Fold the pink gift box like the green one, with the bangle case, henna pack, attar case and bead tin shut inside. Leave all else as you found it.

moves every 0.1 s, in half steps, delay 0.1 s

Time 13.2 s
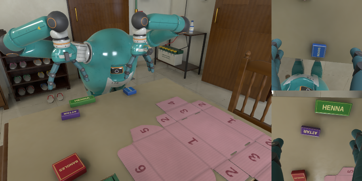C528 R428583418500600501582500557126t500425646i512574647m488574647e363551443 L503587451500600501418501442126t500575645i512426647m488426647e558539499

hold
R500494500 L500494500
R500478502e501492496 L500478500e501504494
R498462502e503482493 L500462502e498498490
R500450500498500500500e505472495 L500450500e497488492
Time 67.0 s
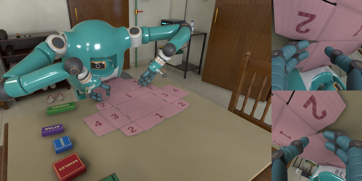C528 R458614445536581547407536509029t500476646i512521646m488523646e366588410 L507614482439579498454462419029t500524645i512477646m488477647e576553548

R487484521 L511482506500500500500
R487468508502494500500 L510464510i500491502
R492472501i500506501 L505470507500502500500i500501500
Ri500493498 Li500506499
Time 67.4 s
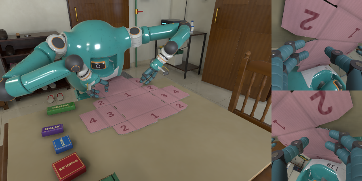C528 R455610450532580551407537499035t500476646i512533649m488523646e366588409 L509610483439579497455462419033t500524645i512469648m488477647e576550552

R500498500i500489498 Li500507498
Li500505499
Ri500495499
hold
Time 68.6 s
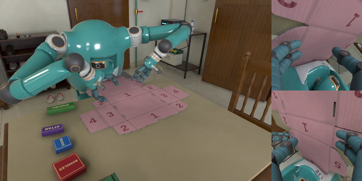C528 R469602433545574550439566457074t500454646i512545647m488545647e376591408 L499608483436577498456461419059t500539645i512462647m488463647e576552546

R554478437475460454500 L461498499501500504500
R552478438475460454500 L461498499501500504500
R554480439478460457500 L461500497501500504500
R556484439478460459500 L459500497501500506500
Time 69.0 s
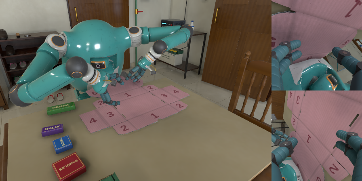C528 R481597420554566552480570432074t500454646i512545647m488545647e386593407 L490608483434575499457460419059t500539645i512462647m488462647e577555540

R560496438484464466500 L461498499501500506500
R566512437488468476500 L463498499501498506500
R567526443491474485500 L469502499
R561534452497480492500 L478508500498500502500
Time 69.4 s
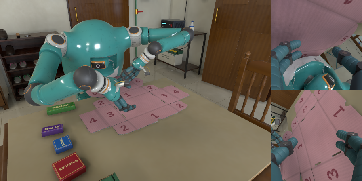C528 R494596406554559560516562424074t500454646i512545647m488545647e403591406 L482608482431572499459460418059t500539645i512462647m488462647e577558534

R555536457498484498500 L484510499498500502500e497504484
R549538467498488500500 L490516500500500502500
R539540479500492500500 L494522499
R523534492500496500500 L498526500
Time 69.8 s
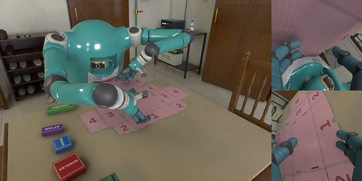C528 R506603398547558566529560426074t500454646i512545647m488545647e422582408 L478610482430571499459459418059t500539645i512462647m488462647e576560530

R505520503 L500522500
R489508516 L500516500
R479504528 Li500498500
R479496530 L500492500
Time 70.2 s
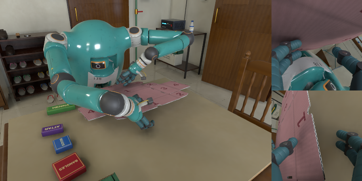C528 R508608399546558567530560426074t500454646i512545647m488545647e425583409 L477614482430571499459459418058t500539645i512464646m488462647e576563529

R485484521 L500476500i500497500
R494478509 L516464499496502499500
R497480505500500500500 L538460499489506494500
R498486502 L566464496482512489500i500500501
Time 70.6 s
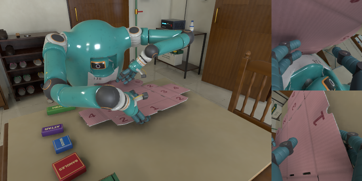C528 R505605403546559567530560426075t500454646i512545647m488545647e419587408 L479610482430571499459458419059t500539645i512461646m488462647e576560531

L589470496477516486500i500501500
L603474496473518485500
L607474497471518485500
L607476495472516483500
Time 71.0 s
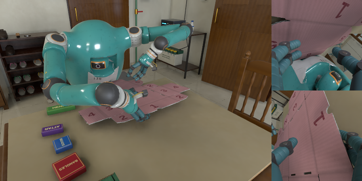C528 R504604403546559566530560426075t500454646i512545647m488545647e418587407 L496603481436577493447450431059t500539645i512462647m488462647e576551546

L604480491475514484500
L605484487477512486500
L605490483481510485500
L604498477485506486500
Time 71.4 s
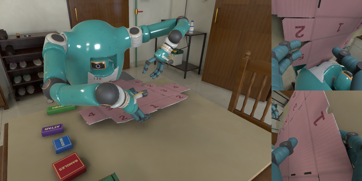C528 R504604403546559567530560426075t500454646i512545647m488545647e418587408 L519599479444581484435445448059t500539645i512462646m488462647e573543560

L602506469490502488500
L602512467492498487500
L601514465494494489500
L597518464494494491500e508510476
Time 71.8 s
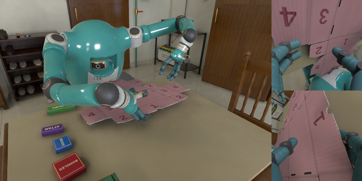C528 R504604403546559567530560426075t500454646i512545647m488545647e418587407 L542600473451584478429447454059t500539645i512462646m488462647e573544561

L585522466495494493500e509514472
L560532475495496495500
L530548486
L502544489498498500500
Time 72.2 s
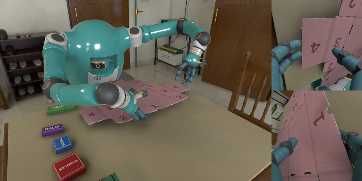C528 R504604403546559566530560426075t500454646i512545647m488545647e418586408 L560605466456586473428448453059t500539645i512462646m488462647e574547556

L481528485
L470516481501500496500
L467508477506500489500
R500502500 L472506481513500479500
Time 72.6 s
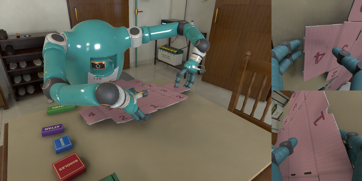C528 R504604403546559567530560426075t500454646i512545647m488545647e418586408 L557612463457586472428449453059t500539645i512462646m488462647e575550553

R502506500 L479508487521500468500
R502510500 L486512492527500459500
R500512500 L488514492531498456500
R500514498 L490512492530498454500e499504415
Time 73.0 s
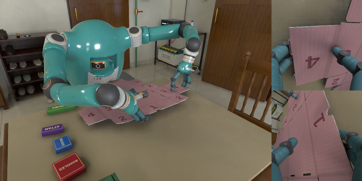C528 R505605403546559567530560426075t500454646i512546647m488545647e419587408 L553614460477596485419473448059t500539645i512462646m488462647e577552543

R500514498 L488508492530500452500
R500512500 L488502492532500452500
R500508500 L486494492532498454500
L482492491532500454500e466492390
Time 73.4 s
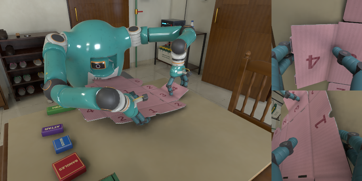C528 R505608403546559567530560426075t500454646i512547647m488545647e418588408 L552615459511599507417513446060t500539645i512461646m488462647e575554524

L480492489532500452500e455480388
Ri500497500 L482492491529500458500t500502501e452468403
L487492494521500470500e459468430
L501490504505500495500i500502500e488474488
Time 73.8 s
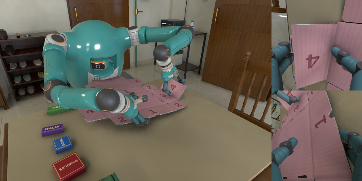C528 R504608403546559567530561426075t500454646i512547647m488545647e418588408 L549612457542587527428550453058t500537645i512461646m488462647e567550502

Ri500497500 L519488515486500523500t500503501
L532482521473500541500t500503501
Ri500501500 L534480522468500548500
Ri500501500 L532474521468500550500
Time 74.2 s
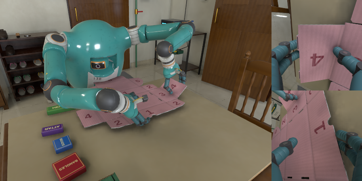C528 R505608403546559567530560426074t500454646i512544647m488546647e418588408 L552609459532592521423538450062t500541646i512462647m488462647e570545511

L530464521468500550500t500497499i500503500m500503500
R500502500 L519460517470494548500t500492498i500506499m500506499
L504462509477484543500t500500499i500499500m500500499
L473472497492468534500t500501500m500498500
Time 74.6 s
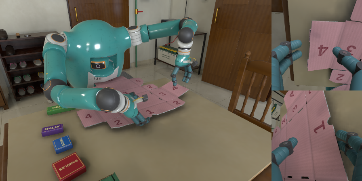C528 R505608403546559566530560426075t500454646i512545647m488546647e418588408 L557603463496600498417496444056t500538646i512465646m488464646e575543537

L441482486507450527500e498492490
L423490481514440524500
L419494480518438523500
L417500480520436523500
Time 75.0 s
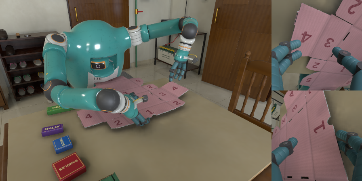C528 R505609403546559567530560426075t500454646i512545647m488546647e418589408 L546598461476597494443481420059t500539645i512462646m488463646e575542538

L417506480520436523500
L419514480518436523500
L420524482518436523500
L420530482518438523500e497506474
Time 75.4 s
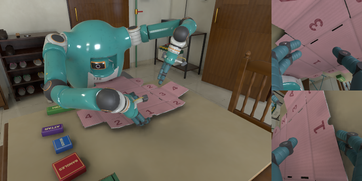C528 R505608403546559567530560426075t500454646i512545647m488546647e418588408 L528599456464593493489489401060t500539645i512462646m488463646e575543531

L421536482518438521500
L430536482516444520500
L441538486513454518500
L458538491510466512500
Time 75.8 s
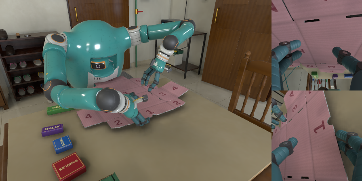C528 R505608403546559566530560426075t500454646i512545647m488546647e418588408 L511606453455588487533503406060t500539645i512462646m488463646e574545525

L475538494505480507500
L489526498503490504500
L496512501
L500502500
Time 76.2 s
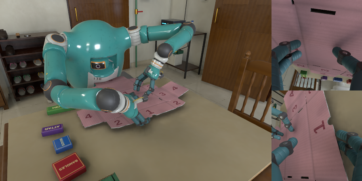C528 R505608403546559566530560426075t500454646i512545647m488546647e418588408 L505614451452586484549511413060t500539645i512462646m488463646e574549522

hold
hold
L500510500
Rm500499500 L500526500
L500526500
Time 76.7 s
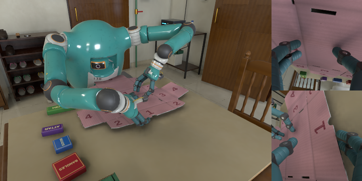C528 R505608403546559567530560426075t500454646i512545647m488547647e418588408 L505615451452586483549510413059t500539645i512462646m488463646e574549522

L500518502
Rm500497500
Rm500496500 Lt500502501
Rm500495500
R492488503503508504500 Lt500503501
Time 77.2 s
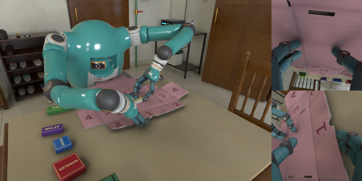C528 R505609403546558567530561426076t500454646i512545647m488548647e418589408 L505616451452586482549509413058t500537645i512462646m488463646e574550522

R480474514506520511500
R473466519511528516500m500493500 Lt500504501
R475466521513530518500
R485472517516528520500m500490499 Lt500506501
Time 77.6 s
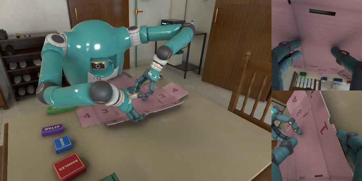C528 R501603406551559563513567427077t500454646i512545647m488550647e411591407 L504616451452586482548509413057t500536645i512462646m488463646e574550521

R493478516516528521500m500489499e482504499 Lt500507501
R495482515516528523500m500489499
R495484515516528523500m500489500 Lt500508501
R495490515518528523500m500490500 Lt500509502i500501501
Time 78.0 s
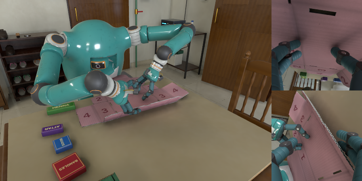C528 R499598409555560558489574434075t500454646i512545647m488547646e406592407 L504616451452586482548509413057t500536645i512462646m488463646e574550521

R493494516518528521500 L504514501
R489498518516530521500 Lt500510502
R486504523514530524500
R484510523512528522500 Lt500511501
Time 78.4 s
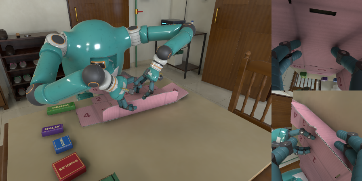C528 R498597412557562554465578448073t500453646i512545647m488542646e402592406 L504616451452586482548509413057t500536646i512462647m488463646e574550521

R482516526507526517500m500498500 Lt500511501
R486516523502520512500 Lt500512500
R489514516501510508500m500502500
R495508505m500504500 Lt500513500
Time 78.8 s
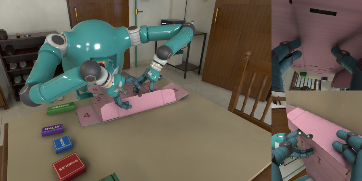C528 R495599417559566546450575457071t500453646i512545647m488538646e395593406 L504616451452586482548509413058t500538645i512463647m488463646e574550521

R500502498m500506500
R509492482504496501500m500507501 Li500499500
R516484463506492499500m500508501 Li500499499
R517488450504490497500m500508500 Lt500511501
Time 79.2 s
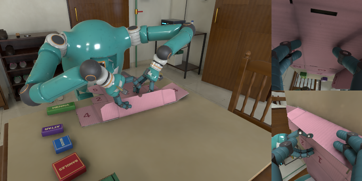C528 R496597415558565548450576458073t500453646i512545647m488541647e396592406 L504616451452586482548509413059t500539645i512463647m488463646e574550521

R510500445504488497500m500506500
R497514448504482497500
R484526454504474497500m500502500
R484522468504476497500m500499500
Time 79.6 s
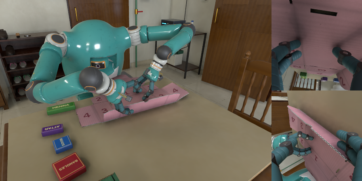C528 R496598404554563557457578454076t500453646i512545647m488548647e403588405 L504616451452586482548509413060t500539645i512462646m488463646e574550522

Rm500498500
hold
Rm500498500
hold
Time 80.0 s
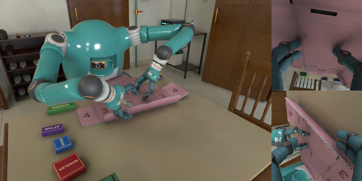C528 R494600402550561561462579452075t500454646i512545647m488546647e406587405 L504616451452586482548509413060t500539645i512462646m488463646e574550522

hold
R502504498
R501504496 Lt500510501
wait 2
R499498494i500499500 L504510499t500511501i500499500m500498500
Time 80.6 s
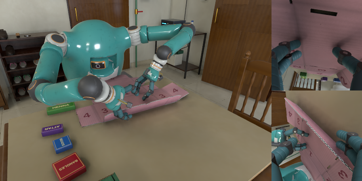C528 R494600401550562561461579452075t500454646i512545647m488546647e406587405 L504616451452586482548509413060t500539645i512462646m488463646e574550522

R485486472500514500500t500504500i500495500m500495500 L508488501504500501500t500520500i500490500m500490500
R469472451500528500500 L514466499505506503500t500526499i500487500m500486500
R454468449502542500500t500504500i500495500m500495500 L524460498503522508500t500514499m500489500
R446472461504550501500t500504500i500495500m500495500 L540470499500538512500t500498500
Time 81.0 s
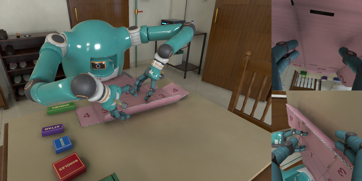C528 R491597396555562556457579456069t500456646i512542647m488543647e401586404 L506613451451586484547510412085t500556646i512454646m488455647e574549522

R442478480511548504500t500504500i500495500m500495500 L551482499499548516500t500492500i500498500
R441480500521544504500t500505500i500495500m500495500 L554486496499552518500t500492500
R439486523531538505500t500505500i500495500m500495500 L554488496499554518500t500496500e494522465
R434490540540532505500t500505500i500495500m500495500 L555488498497554519500e488518457
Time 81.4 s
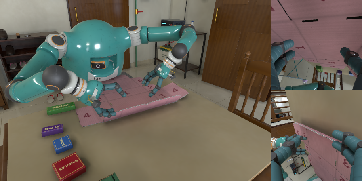C528 R480592391571559539443580481059t500461646i512536647m488537647e381587405 L515608451439579502515514402088t500554645i512449646m488449647e574552521

R432492551546528506500t500505500i500495500m500495500e413516536 L555486498497554519500
R430488553548528506500t500505500i500495500m500495500 L554488496497552519500
R431498557550526507500t500506500i500495500m500495500 L551508489501546514500
R436488552544524506500t500506500i500495500m500494500 L545512482498536511500
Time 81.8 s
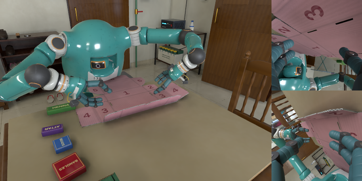C528 R465590400577550539440577520047t500467646i512531647m488532647e361591413 L527605451433570526475511404086t500553645i512449646m488449647e571558510

R461496533529516505500t500506500i500495500m500494500 L526514487499522506500
R486498513t500506500i500495500m500494500
Rt500506500i500495500m500494500
Rt500506500i500495500m500494500
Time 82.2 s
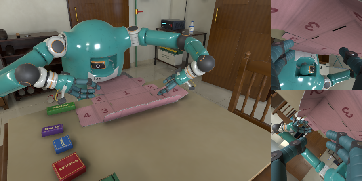C528 R456588408581544539442569543034t500474646i512525647m488525647e349590419 L533606449435566537458508410086t500553645i512449646m488449647e567561502

Rt500506500i500495500m500494500
Rt500506500i500495500m500494500
Rt500506500i500495500m500494500
R498500500t500506500i500495500m500494500
